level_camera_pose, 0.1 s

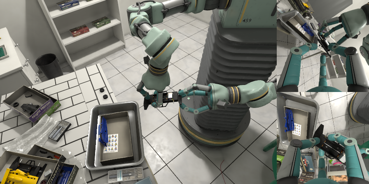R 11 518 432, -12 99 6, 97 13 -18, 32, tips 0 -18 142, 26 9 145, -25 9 145. L 122 511 418, -98 15 12, -15 -99 4, 36, tips 0 26 146, 23 -13 146, -23 -13 146. Camera 1468, -6 74 67, 100 8 0
R503630358488599506597513482032t500500500i500500500m500500500 L530628354402515512485401504036t500500500i500500500m500500500

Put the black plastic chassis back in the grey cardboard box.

R502629357488599506598513485017t500501499i485496494m516496494 L539627353402515512485401504036t500500501
